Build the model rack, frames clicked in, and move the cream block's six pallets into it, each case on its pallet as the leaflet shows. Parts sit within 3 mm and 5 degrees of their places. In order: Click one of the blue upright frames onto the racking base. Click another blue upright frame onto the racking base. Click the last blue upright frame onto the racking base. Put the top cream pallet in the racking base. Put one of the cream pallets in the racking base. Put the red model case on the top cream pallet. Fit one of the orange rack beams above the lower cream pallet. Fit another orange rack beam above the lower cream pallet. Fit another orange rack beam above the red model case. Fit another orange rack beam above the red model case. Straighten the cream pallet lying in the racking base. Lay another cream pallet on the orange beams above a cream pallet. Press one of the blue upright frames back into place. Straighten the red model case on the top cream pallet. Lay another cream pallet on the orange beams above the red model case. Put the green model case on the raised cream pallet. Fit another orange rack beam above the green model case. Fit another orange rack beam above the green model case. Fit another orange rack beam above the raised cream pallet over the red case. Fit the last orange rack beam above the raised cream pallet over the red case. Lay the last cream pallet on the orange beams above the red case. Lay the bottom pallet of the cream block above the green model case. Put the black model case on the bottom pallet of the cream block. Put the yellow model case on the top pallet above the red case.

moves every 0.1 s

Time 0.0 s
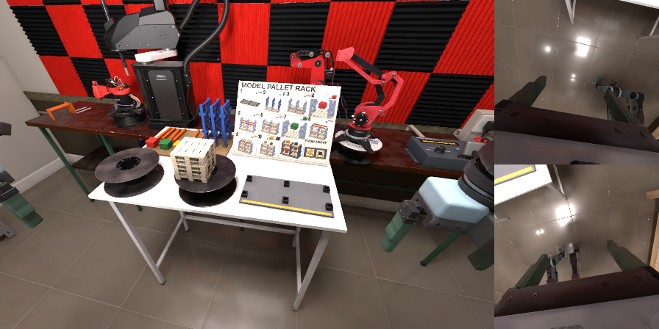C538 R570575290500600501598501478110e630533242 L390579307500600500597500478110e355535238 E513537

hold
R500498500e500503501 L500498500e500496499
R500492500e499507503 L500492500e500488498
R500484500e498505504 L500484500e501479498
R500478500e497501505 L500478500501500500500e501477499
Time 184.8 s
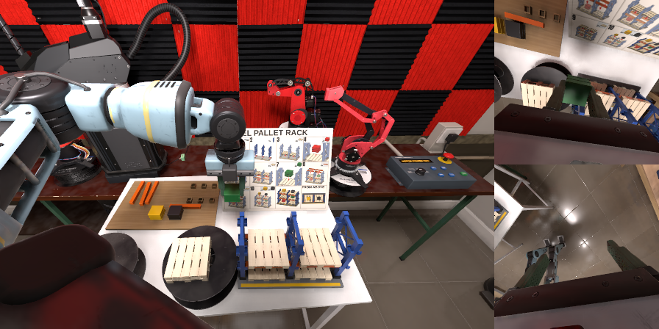C540 R619576237500600501590500456110e633545164 L493603338498600500600502501039e418536326 E527540

L550487487e545490507
L550489485e547489504
L550489485
L550489485
L549491484
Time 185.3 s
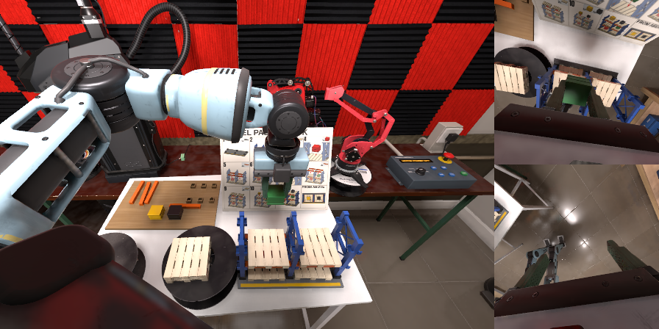C540 R619576237500600501590500456110e632545164 L520596330498600501600502501039e444531328 E527540

L549495482
L547502480e545501491
L538517478e540506491
L527531476500499500500
L517536480
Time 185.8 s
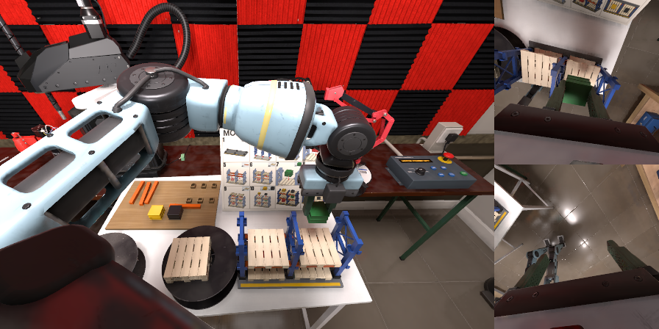C540 R619576237500600501590500456110e632545165 L543602319498600501600502501039e467534324 E527540

L510535485
L505532491501500499500
L502529495
L501522498e504509499
L501515499
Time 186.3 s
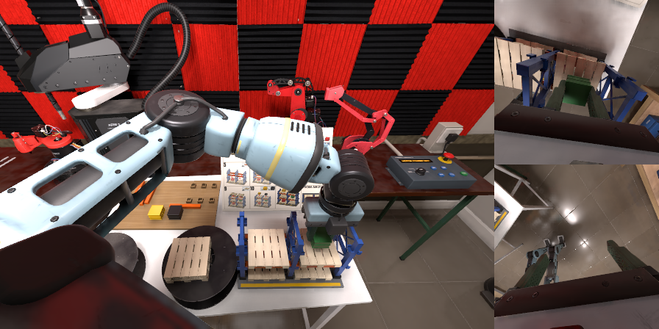C540 R619576237500600501590500456110e633545164 L546618314499600501600501501039e472543323 E527540

L500507500
hold
hold
L500500500
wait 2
L500504500
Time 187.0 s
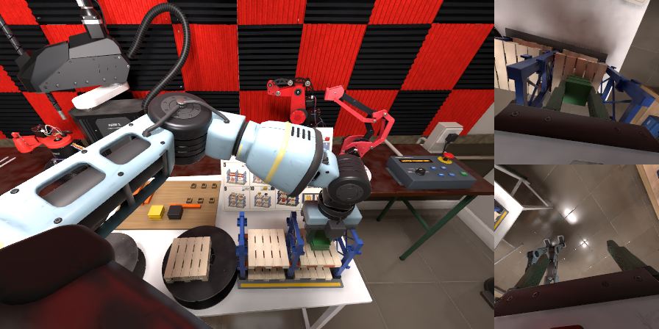C540 R619576237500600501590500456110e632545164 L546620314499600501600501501039e472544323 E527540

L500508500499500500500
L500508501
L500506501500500500513
hold
hold
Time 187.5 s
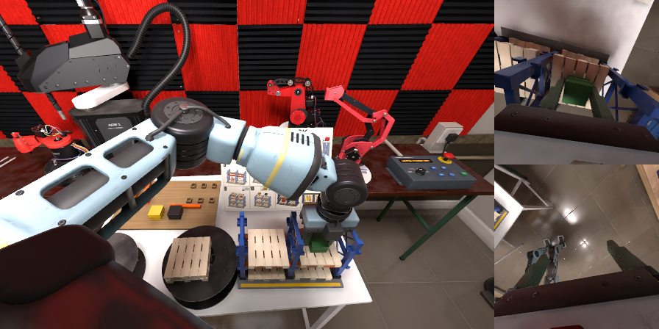C540 R619576237500600501590500456110e633545164 L546623314499600501600501501052e472546323 E527540

hold
hold
hold
L500488500
L500475500
L501463500
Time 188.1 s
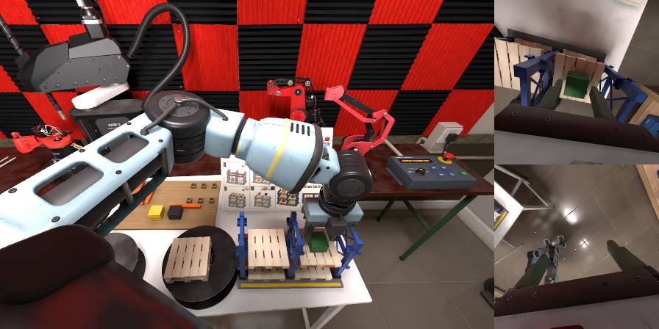C540 R619576237500600501590500456110e632545164 L546616314499600501600501501052e471543323 E527540

L499457500499500500500e494475500
L492456504e487475502
L481463509500501500467e478480505
L468475517e466484508
L457488522
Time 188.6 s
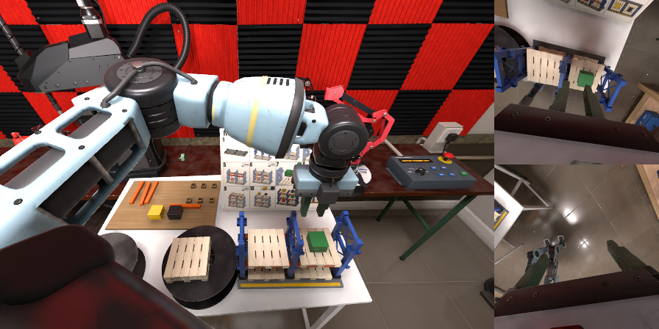C540 R619576237500600501590500456110e632545165 L535597320499600501600501501020e461532325 E527540

L453498524
L452504524
L452508522e453503504
L451512521e455503501
L452514521
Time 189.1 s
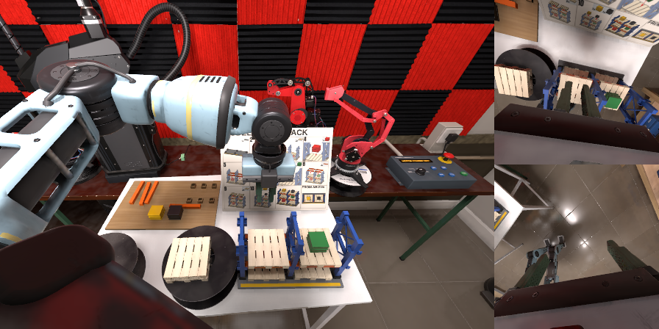C540 R619576237500600501590500456110e632545164 L509601332499600500600501501019e435533328 E527540

L452515521
L452514521
L451514520
L452514520e460508489
L452514520e463505487
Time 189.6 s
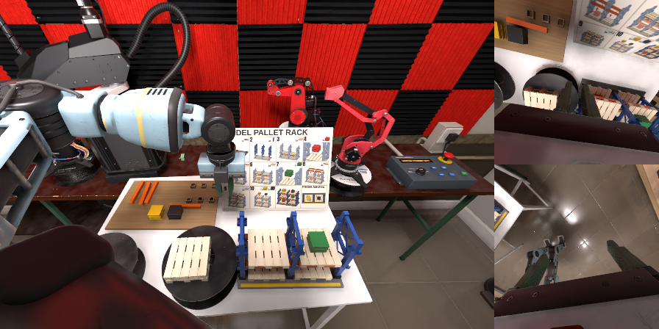C540 R619576237500600501590500456110e633545164 L483609343499600500600501501019e411539324 E527540

L452514521
L452514521
L451514520
L452514520
L452514520e475506484
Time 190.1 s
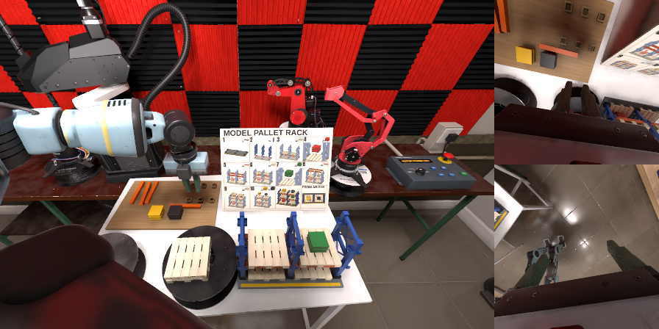C540 R619576237500600501590500456110e633545164 L456617354499600500600501501019e393544315 E527540

L452514520e479504485
L452514520
L452514520501501500500
L451515519
L451513519
